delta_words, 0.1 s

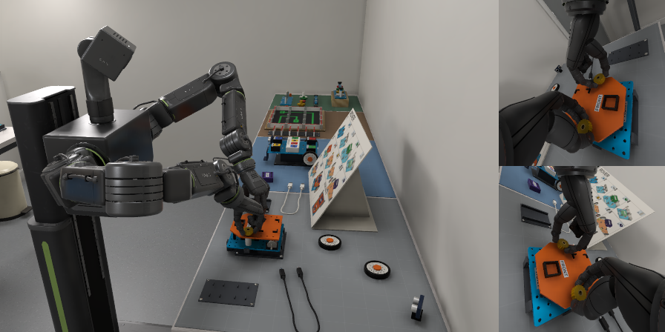R -12 570 940, -2 100 -1, 87 2 50, 19, tips 11 24 104, 20 55 105, 5 56 105, -8 34 51, -18 34 46. L 3 569 1043, -1 100 1, -64 -1 77, 19, tips 13 -24 104, 20 -56 105, 5 -57 105, -8 -33 50, -18 -33 45. Base. Camera 645, -1 38 92, 100 1 0

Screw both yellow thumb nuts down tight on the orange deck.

R right 1 up 1 cw 24 tipright 1 close 15t502509498i499494499m500496499r500500498l500500499 L right 1 near 1 cw 23 close 15t500491497i499503499m500505499r500499499l500499499 B500500500
